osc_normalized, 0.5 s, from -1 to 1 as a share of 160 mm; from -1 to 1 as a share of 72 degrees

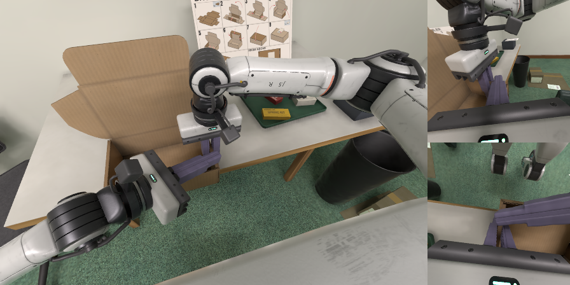R 402 -86 821, 1 -1 -100, -1 100 -1, 10. L 359 -84 892, 39 -86 -32, -91 -41 -1, 0. Base. Head -16 52. Camera 139 -20 1239, 60 -17 -78, -27 -96 0

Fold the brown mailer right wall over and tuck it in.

[0.001, -0.002, 0.013, 0.003, 0.002, -0.002, 1.00, -0.003, 0.003, 0.049, 0.000, 0.000, 0.000, 1.00, 0.000, 0.000, 0.000, 0.000, 0.000]
